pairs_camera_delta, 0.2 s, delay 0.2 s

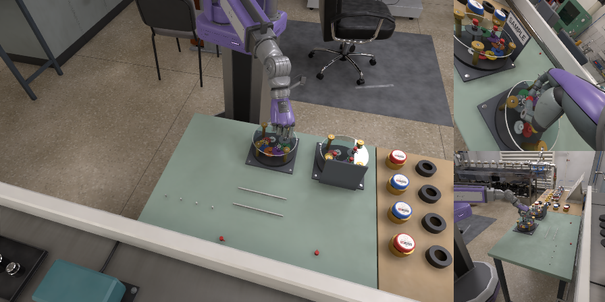R 202 -59 1030, 4 64 77, 14 76 -63, 0, tips 18 36 104, 19 59 104, 7 33 75, -8 29 69, -17 31 61. Base. Camera 852, -4 -63 -77

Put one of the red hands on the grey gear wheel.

position x=+0 y=+5 z=+3 thumb thumb_x=+0 thumb_y=+1 thumb_z=-1 index index_x=+1 index_y=-4 index_z=-2 middle middle_x=+0 middle_y=+0 middle_z=+0 ring ring_x=+0 ring_y=+0 ring_z=-2 little little_x=+1 little_y=+0 little_z=+1 | base forward=+0 left=+0 turn_left=+0.0
